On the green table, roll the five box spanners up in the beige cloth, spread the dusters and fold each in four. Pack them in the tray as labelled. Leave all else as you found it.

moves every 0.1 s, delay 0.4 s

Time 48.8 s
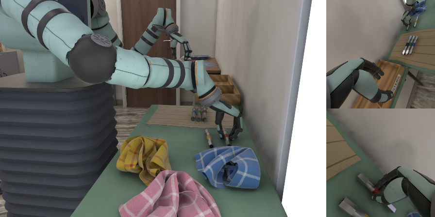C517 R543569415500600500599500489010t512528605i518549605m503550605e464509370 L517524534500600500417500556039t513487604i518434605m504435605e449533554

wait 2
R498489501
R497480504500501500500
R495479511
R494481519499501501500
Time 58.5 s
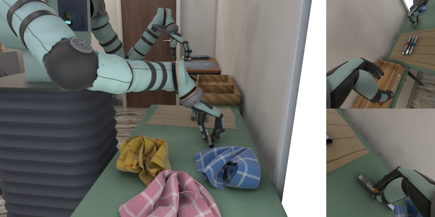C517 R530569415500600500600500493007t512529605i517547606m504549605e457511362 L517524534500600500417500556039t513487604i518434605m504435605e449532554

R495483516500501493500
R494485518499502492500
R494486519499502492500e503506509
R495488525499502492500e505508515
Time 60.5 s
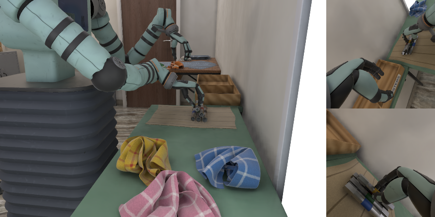C517 R528562471540592494591460486007t512529605i517547606m504549605e462522407 L517524534500600500417500556039t513487604i518434605m504435605e449532554

hold
hold
hold
hold
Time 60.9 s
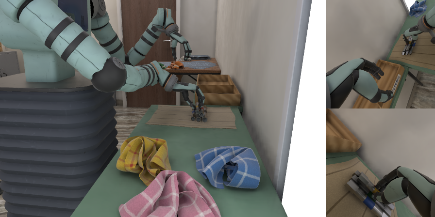C517 R529563471540592494591460486007t512529605i517547606m504549605e462522407 L517524534500600500417500556039t513487604i518434605m504435605e449533554

Rt503518493m500495498
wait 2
R498499499500500499500
R497500499
R497500499
hold
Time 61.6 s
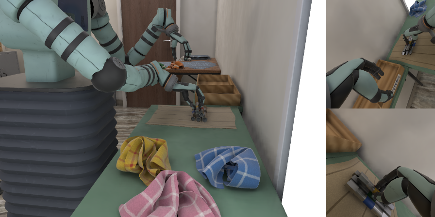C517 R529563471540592494591460486007t512529605i517548606m504549605e462522407 L517524534500600500417500556039t513487604i518434605m504435605e449533554

hold
Rt502514495i500490496m500496498
Rt501505499i500497499m500499500
Rt500499500i500501500m500501500
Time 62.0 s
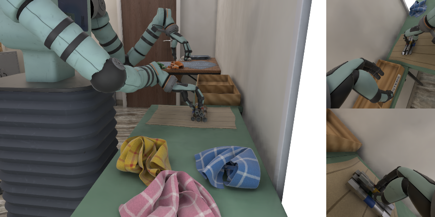C517 R528563470540591494590459486007t512529605i517548606m504549605e462523407 L517524534500600500417500556039t513487604i518434605m504435605e449533554

Rt500499500i499501500m500501500
Rt500499500i499502500m500502500
Rt500498500i500503500m500503500
Rt500496500i500507500m500505500
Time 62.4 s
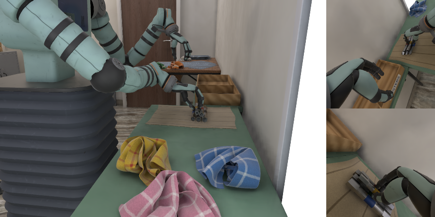C517 R528563470540591494590459486009t512527605i518548606m504549606e462523407 L517524534500600500417500556039t513487604i518434605m504435605e449533554

Ri501505500m500503500
Rt501499499i501504499
Rt501501499i501501499
hold
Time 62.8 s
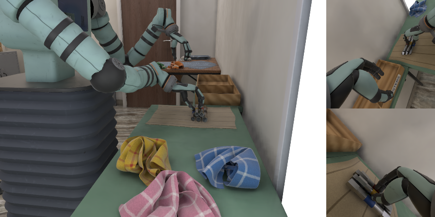C517 R528563470540591494590459486017t512524605i517553606m504554605e462523407 L517524534500600500417500556039t513487604i518434605m504435605e449533554

Ri500499500
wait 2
R498492500500501500500 L504503493500499500500
R497484499500501502500 L511508486500498499500
R500478491501499505500e506495489 L519512479501497499500
R505476482501498507500t500498500i500502500m500502499e509492481 L526514473501496500500t500499500i500501500
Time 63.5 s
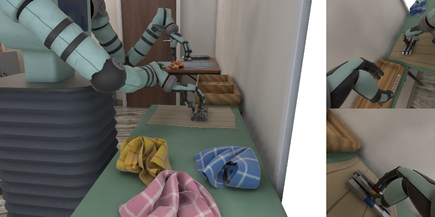C517 R528563470540591494590459486017t513525604i518554605m504554606e462523407 L517524534500600500417500556039t513487604i518434605m504435605e449533554

R511485479501497508500e510490482 L528516469500495500500t500500501
R516495479501497509500t500497500i500503500m500503500 L527518468500495499500
R518500480500497508500 L526518468500495499500t500496500i500503500m500501500
R518501480500496508500t500497500i500503500m500503500 L526517468500495499500t500498500i500501500e510498489
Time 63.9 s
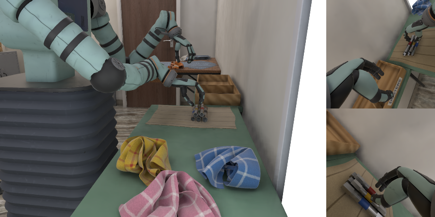C517 R528555467534594495593466487018t513524604i518554605m504555605e464521402 L525530526500600500415500552039t513486604i518434605m504435605e454536542

R518500480501496508500m500502500 L527518468501495499500t500495499i500503500e511496494
R519500480501497508500t500497500i500503500m500503500 L527519468500495499500t499500500i500501500m500502500e512495490
R519500480501497508500 L527518468500495498500t500501500e514492495
R518500480501496508500t500497500i500503500m500503500 L526518468500495498500t500501500e516491494
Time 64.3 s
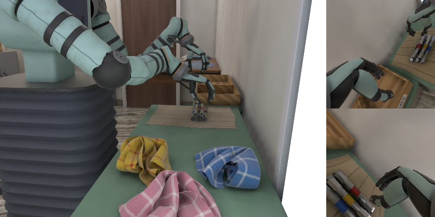C517 R535555459523597497597477491023t513522604i518557605m504557605e468516395 L536538513499600500411499546036t513485605i518436605m504435605e459536531

R518500480500496508500 L526518468500495499500e517490488
R517501481500497507500 L525518469499495499500e519487492
R511506487501498504500 L517520480499496499500e512491499
R504511494501499502500 L508522492
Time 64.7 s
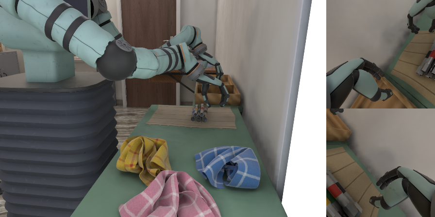C517 R544556450509600499600491497030t512518604i518561605m504561605e472510390 L550548498499600501408499538034t513484604i518438605m504437605e466533528

R502513498500499501500 L503522497500499499500
R501512499 L502520498500499499500
R500507499500499500500 L501512498
hold
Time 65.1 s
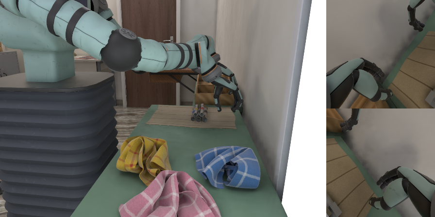C517 R550559444501600500600499500033t512517604i518562605m504562605e474507390 L558556489499600500406499534033t513484604i518438605m504437605e471529525

hold
L499498500
hold
hold
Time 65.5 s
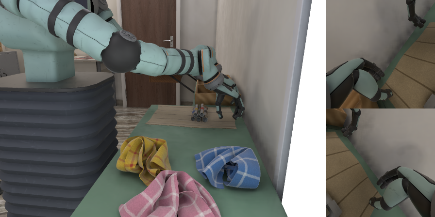C517 R551564444500600500600500502033t512517604i518562605m504562605e474508392 L559564488500600501406499533033t513484604i518438605m504437605e471529525

hold
R499499501
hold
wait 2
R499502499 L498503500
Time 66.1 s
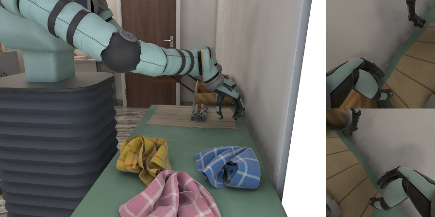C517 R551564444500600500600500502033t512517604i518562605m504562605e474508392 L560564488500600500406500533033t513484604i518438605m504437605e471529525

R499507499 L497508500500499499500
R499509500 L497510500
R499509499500500501500 L497509499499500500500
R499505499 L498505499
hold
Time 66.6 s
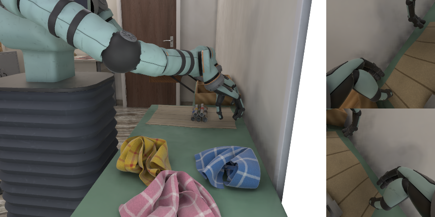C517 R551565444500600500600500502033t512517604i518562605m504562605e473508393 L559565488500600500405500533033t513484604i518438605m504437605e470530525

hold
hold
hold
R499499499 L499500500
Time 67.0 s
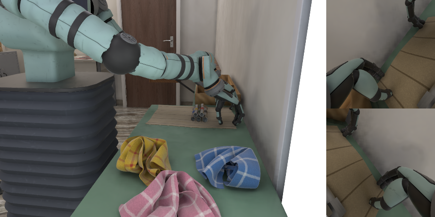C517 R551569444499600500600501502033t512517604i518562605m504562605e473509394 L559569488500600499405500532033t513484604i518438605m504437605e469531525

R498500499t500502500i500499500 L498500500t500499500i500501500
Rt501508499i500496499m500498499 L498500500t500494499i500504499m500501500
R497499500t500503500i500497500m500496500 L497500500t501486497i500509498m500504499
Rt501506499i500496500m500498500 L497500501t502480495i499513497m500507499
R498499500t500499501i500500501 L498500501t501483496i499511498
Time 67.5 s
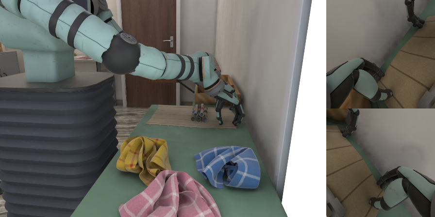C517 R551569444499600500600501502032t512517604i518562605m504562605e473509394 L559569488500600499405500532033t513484604i518438605m504437605e469531525

R497500500t500499500 L498500500t501489497i500508498m500505499
Rt500507499i499495499m500497500 L497500500t500494498i500506499m500505499
R497501499t501516496i499489497m500494499 Lt500495499i500505499m500506499
R497501499t502518494i499487496m500493498 L498500501i500505499m500505500
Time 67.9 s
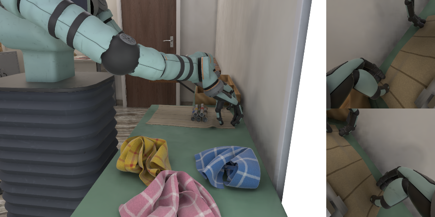C517 R550569444500600500600500502025t513522604i518559605m504560605e473509394 L558570488500600499405501532004t514464600i517451603m504443604e469531525

R497500499t501514495i500490497m500494498 L498500501t500495499i500505499m500504500
Rm500495499 L497501501t500494498i500506498m500504500
R497499499t498487505i501507503m500502502 Lt500493498i499507498
Rt499490505i500503503m500500503 L497501501t501493497m500504500
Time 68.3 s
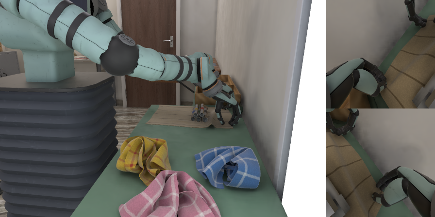C517 R549570444500600500600500502004t514535601i517550603m504554604e472510393 L557570488500600499405501532000t514462600i517454603m504449603e468531525

R498499500m500499502 L497501501t501492497i499508498
R498500500t500500501i500499501m500497501 L497501501i500509497m500503500
R497501499t500501500i500500501m499500500 L497502501t501492497
R497502499t501509497i500496498m500498499 L497502501t502491496i500510496m500502499
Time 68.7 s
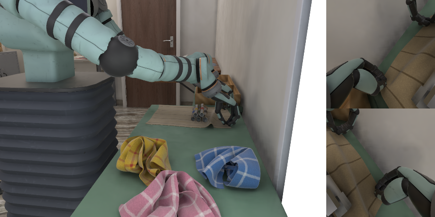C517 R548569444500600500600500502008t513530604i517550605m504552605e472510393 L557570489501600499405501532000t513461600i517454603m504453603e467532526

R497502499t502515494i500491496m500496498 L497502501m500502499
Rt502518493i499489496m500494498 L497501501
Rt501513495
L499502500
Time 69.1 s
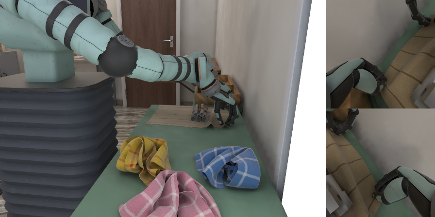C517 R548569444500600500600500502005t513532603i517548605m503550605e472510392 L556570489501600499405501532000t513460601i518455604m504454603e467532526

Rt501512494i500491496
Rm501496498
hold
hold
Rt501512495
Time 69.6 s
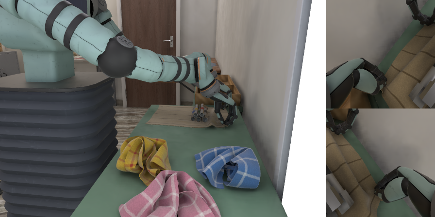C517 R547570444500600500600500502000t513539602i517545604m504547604e472510392 L556570489501600499405501532000t513460601i518455604m504455603e467532526

R499501500
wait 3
R499498499i499491496 L499498500
R499495499 L498495500501500501500
R500492500500500499500 L499492500i499510496
R499491500 L498490500501500500500t502491496
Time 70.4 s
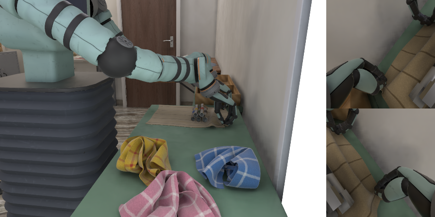C517 R547569444500600500600500502000t513540602i517545604m504547604e472511392 L556570489501600499405501532000t513460601i518455604m504455603e467532526

R497489500m500497499 L497488500m500502500
R496488500i500490496 L496487500
R496488500t502493503i501502501m499502502 L496488500i499510496
R497492500t501496504i501499502m499499502 L498492500t500510504i500497501m500497502
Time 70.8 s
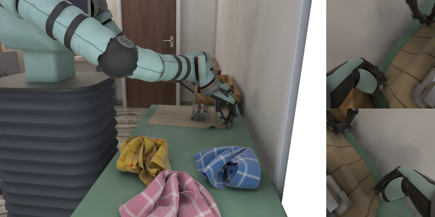C517 R548567444500600500600500502000t511541601i517545604m504546603e472510391 L556568489500600500405500532000t513459600i518455604m504455603e467532526

Rt501497503i500498501m500498501 Lt500505504i500502501m500501502
Ri500495500m500495500 Lm500502501
Rt501505498i500495498m500498499 Lt500502501i500502500m500500501
Rt501504498i500497498m500500499 Lt500506500i500496500m500495500
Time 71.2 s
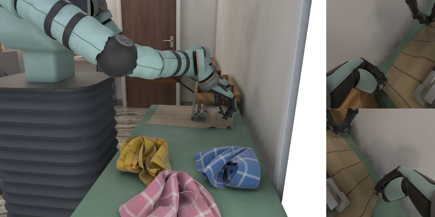C517 R547563444500600500600500502000t512537604i518546606m503546605e472510389 L555563489500600501405500532000t513463602i518454605m504455604e467532526

Rt501502499i500498499m501500500 L499499500t500502500i500498500m500499500
R499500499t501494500i500504500m500504500 Lt500505500i499494500m500495500
Rt501492500i500505500 L500500500500500499500t500502500i499498500m500498500
R499500500500500499500t501492500i500506500m500506500 L500500499t500506500i500494500m500493500
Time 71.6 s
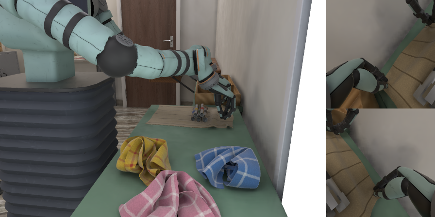C517 R547563444500600500600500502000t512537604i518544605m503544605e472510389 L555563489500600501405499532000t512467604i518455605m504454605e467532526

R499500500 L499500499t501503500i500497500m500497500
R498500500t500495500i500505500m500505500 L499500500t501506500i500494500m500494500
R498500499 L500500500499500500500t500503500i500496500m500497500
R499500499t500494500i500505500m500506500 L500499500499500499500t500506500i500495500m500495500
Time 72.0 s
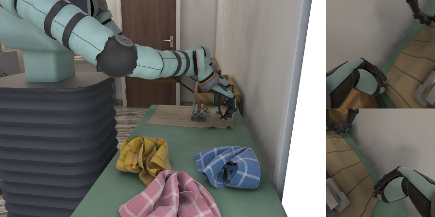C517 R547564444501600500600499502008t513529604i518550605m504549605e472510389 L555564489500600501405500532011t512472604i518449605m504449605e467532526

Rt500496500m500504500 L499499500t500503500
R499499500t500494500i500505500m500506500 L499500500t500506500i500495500m500495500
R499500500t500497500m500503500 L500500499t500502500i500497500m500497500
R499500500500500499500t500494500i500506500m500505500 Lt500505500i500495500m500495500
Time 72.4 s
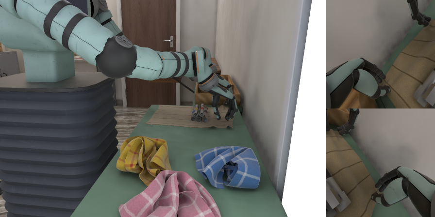C517 R547565444501600500600499502017t513525604i518554605m503554605e471510389 L555564489501600500405501532019t513476604i518444605m504445605e466532526

R498500499t500490500i500510500m500509500 L499500500t500510500i500491500m500491500
R498502499t500488500i500511500m500511500 L499502500t500511500i500490500m500490500
R499505500 L499504500
R499506500 L499506500
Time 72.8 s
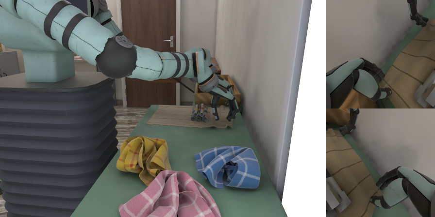C517 R547565444502600500600498502030t513518604i518561605m503561605e471510389 L556565489501600500405501532031t513482604i518438605m503438605e467532526

R499506500 L499507500
R499504499 L499504499
hold
hold
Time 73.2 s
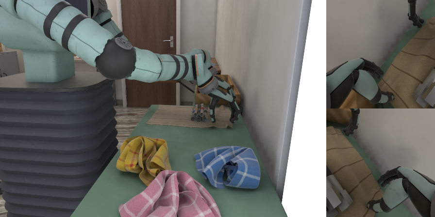C517 R547568444502600500600498502049t513509604i518570605m503570605e471511390 L556568489501600500405501532049t512491604i518430605m503430605e466533526

hold
R499499500 L499499500
R499500500 L499500500
L499500500
R499500500 L499500500
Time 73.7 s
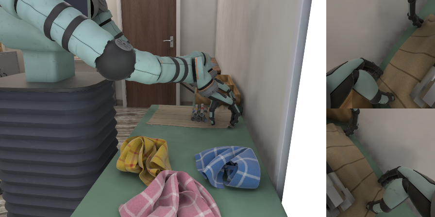C517 R547569444502600500600498502050t513508604i518570605m503570605e471512390 L556569489501600500405501532049t512492604i518430605m503430605e466533526

hold
L499501500
hold
R499501499t500502501i499499500 Lt500499500
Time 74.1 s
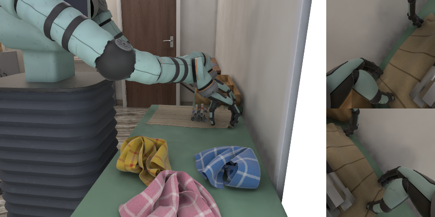C517 R547569444502600500600498502050t512508604i518570605m503570605e471512391 L556569489501600500405501532049t512492604i518430605m503430605e466533526

Rm500499500 Lt500496500i500502500m500501500
Rt500503500 Lt501492500i500505500m500503500
R499501500t501507499i500496500m500498500 Lt501488499i500507499m500504499
Rt501513499i500493500m500497500 Lt501489499
Rt501515498i500491499m500495499 Lt500493500m500503500
Rt501510499i500494499m500496500 Lt500497500i500501500
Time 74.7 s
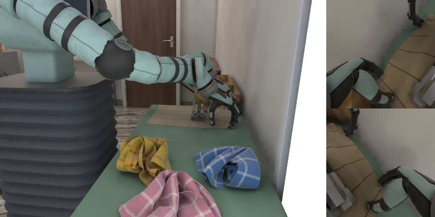C517 R546569444502600500600498502048t512509605i517569605m503570605e471512391 L555569489501600500405501532044t513489604i518433605m504431605e466532526

R499501499t500504500i500498500m500498500 Lt500499500
Rt499496501i500502501m500501501 L499501500t500502500i500498500m500500501
Rt499492501i500505501 Lt499505501i500497501m500498501
Rt499490501i500505500m500502500 L499500500i500497501
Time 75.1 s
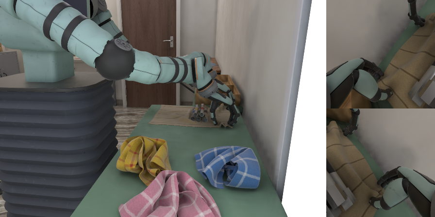C517 R546569444502600500600498502030t514521603i517561605m503565604e471512391 L555569489501600500405501532035t513483604i518436604m504434605e466532526

Rt499491501i500505500m500502500 Lt499506500m500498500
Rt499491500i500504500 L499501500t500505500
Ri500502500
Rt500495500i500499500 Lt500502500i500501500
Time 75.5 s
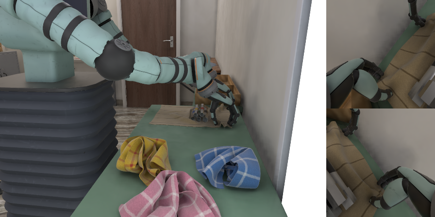C517 R546569444502600500600498502038t513516604i517566605m503566605e470512391 L555569489501600500405501532040t513486605i518433605m504434605e466533526

Rt500503500i500498500m500499500 Lt500497500i500502500m500501500
Rt501511499i500494499m500497499 Lt501492499i500505499m500503499
Rt502519497i500490498m500495499 Lt501487499i500508499m500504500
Rt502520496i500489498m500494499 L499501500i500507499m500504500
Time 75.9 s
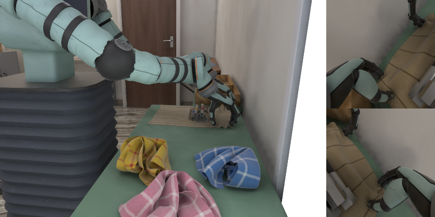C517 R546569444502600500600498502044t512511604i518568605m503567605e471512391 L555569489501600500405501532042t513488604i518433606m504433605e466533526

Rt501516496i500490498m500494499 Lt501487498i500508499m500505500
R499501500t500506499i500495500m500495500 L499501500t500492498i500505499m500504499
Rt499498502i500500501m500498501 Lt499496500i500502500m500503500
Rt499495502m500499501 Lt499501501
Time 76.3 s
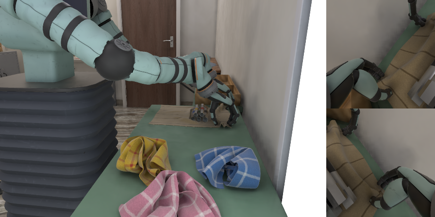C517 R546570444502600500600498502022t514527602i518558604m504563604e470512391 L555569489501600500405501532028t514479604i518440605m504437605e466533526

R498501499t499495502i500502501 Lt499503501i500499501m500501501
Rm500499501 L499501501
Rt500496501i500502501m500500501 L499502501500500500500t499504501
Rt500493502i500504501m500502501 Lt499506501i500497500m500499500
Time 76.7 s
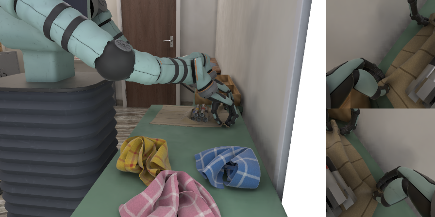C517 R546570444502600500600498502014t514530602i517554604m504558604e470512391 L555570489501600500405501532017t514473603i518444604m504441604e466533526

Rt500490502i500506501m500503501 L499501501500500500500t499508501i500495500m500497500
Rt499490502i500506501m500504501 Lt499509501i500494501
Rt499489501i500506501 Lt500509501
Rt500489501m500503501 Lt500508501
R498502500t500489500i501504500 Lt500508501
